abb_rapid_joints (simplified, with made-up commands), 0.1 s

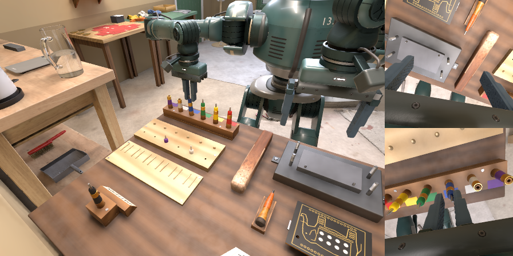R joints 90 85 -80 137 -83 96 65, 294 -311 104, 1 0 -100, -22 -98 -1, 17. L joints 107 18 -88 82 -75 99 -114, 479 43 200, 0 0 -100, 0 -100 0, 110. Torso joints 304. Base. Camera 870 -54 455, -72 -32 -61, -37 93 -5
T_ROB_R: MoveAbsJ [90.1,85.3,-80.3,137.3,-82.9,96.2,64.9], v10, fine, tool0;
T_ROB_R: g_MoveTo 16.5;
T_ROB_L: MoveAbsJ [106.6,17.7,-88.5,81.9,-75.2,98.6,-114.4], v10, fine, tool0;
T_ROB_L: g_MoveTo 110.0;
Set_torso [304.2];
Set_base [0.0,0.0,0.0];

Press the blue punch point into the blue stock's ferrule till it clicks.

T_ROB_R: MoveAbsJ [89.9,85.4,-80.4,137.3,-83.0,96.0,64.8], v10, fine, tool0;
T_ROB_R: g_MoveTo 20.3;
T_ROB_L: MoveAbsJ [106.6,17.6,-88.5,81.9,-75.2,98.6,-114.4], v10, fine, tool0;
